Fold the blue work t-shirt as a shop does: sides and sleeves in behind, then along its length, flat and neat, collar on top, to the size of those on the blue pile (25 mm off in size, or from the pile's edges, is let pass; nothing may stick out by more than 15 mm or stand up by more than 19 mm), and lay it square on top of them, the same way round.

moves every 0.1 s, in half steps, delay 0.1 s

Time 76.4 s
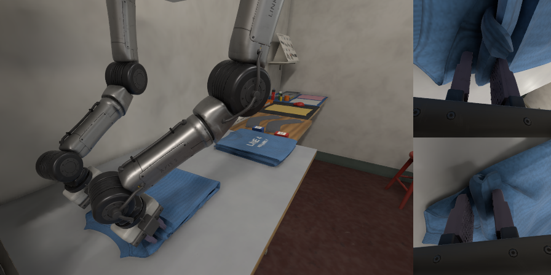C522 R427604377527589538552453572026e437518423 L470604348527588538552453572026e519517359

R496500493483500511504 L496500496484500513505
R494494492484500510500 L494494492484500513500
R491486486484500510504 L491486486484500510504
R489480483486500511500 L489480483484500510500
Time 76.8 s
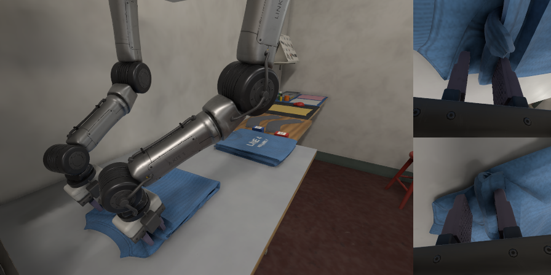C522 R426604375519594527555467577030e439518429 L470604346519595527555467577031e524517363

R487476484484500513505 L486476483484500513505
R489472486483500511500e516496527 L489474486484500513500
R491472489483500511506 L490472487483500511505
R493472490483500511500 L494472489484500510500
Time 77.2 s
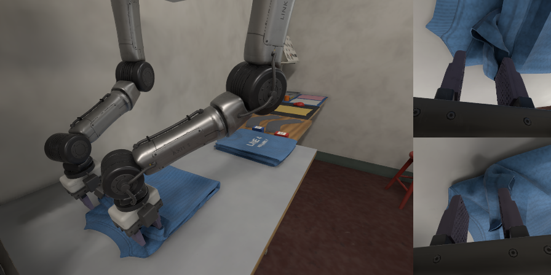C522 R423598371511598515557481580039e441518435 L467598343510598515557482580040e529518366

R497474494484500510504 L496474493486500509504
R501478501489500509500 L499478499489500509500
R506484506490500507500 L500482503490500507500e525500508
R507490510493500504500 L504490507492500506500e521498507
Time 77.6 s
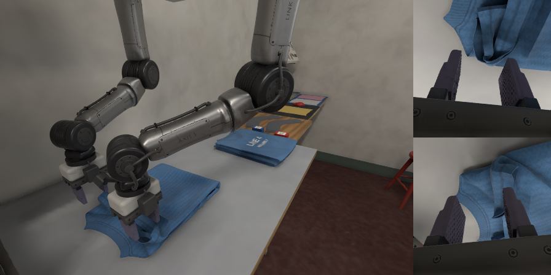C522 R422593370503600504558495581049e444517441 L466593341503600505558494581049e535517369

R509494514496500504503 L507496510496500504503
R510500516 L509500511499500501500
R511504514 L507502510
R506502508 L503502506499500501500
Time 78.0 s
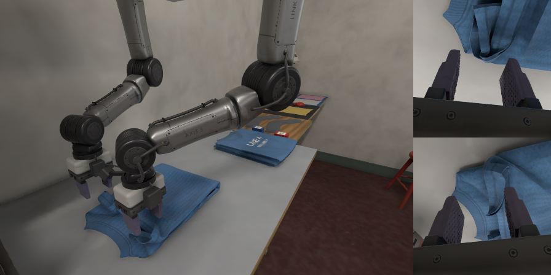C522 R424591373500600500558500581052e446515446 L467591343500600501558499581052e538517371

hold
hold
hold
R514500508500500500487 L507500516500500500487
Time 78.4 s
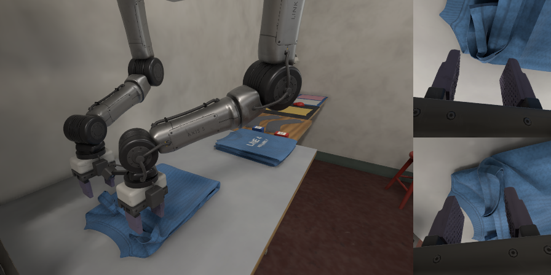C522 R425591374500600500558500581052e447515447 L468592344500600500558500581052e539517372

R526500517500500500474 L513500530500500500474
R534502525499500501500 L519502541
R533504524499500501461 L517504540499500501461
R531508523497500500500 L514508537
